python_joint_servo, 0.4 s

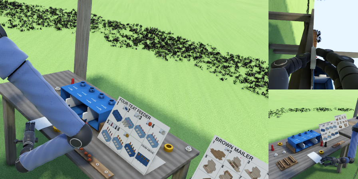R joints 20 45 -104 97 68 7 41, 517 -119 2, 85 52 1, 0 -1 100, 6, tips 0 -15 175, 15 14 177, -15 14 177. Torso joints 886. Base. Camera -798 -1081 1093, 88 22 -43, 31 -94 14
arm.servo_j([0.351, 0.777, -1.815, 1.694, 1.179, 0.116, 0.709])
arm.gripper.move(0.006)
arm.move_thumb(0.000, -0.015, 0.175)
arm.move_index(0.015, 0.014, 0.177)
arm.move_middle(-0.015, 0.014, 0.177)
torso.move(0.886)
base.move(0.000, 0.000, 0.000)

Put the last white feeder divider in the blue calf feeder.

arm.servo_j([0.368, 0.816, -1.817, 1.775, 1.149, 0.076, 0.656])
arm.gripper.move(0.000)
arm.move_thumb(0.000, 0.010, 0.163)
arm.move_index(0.015, -0.006, 0.169)
arm.move_middle(-0.015, -0.006, 0.169)
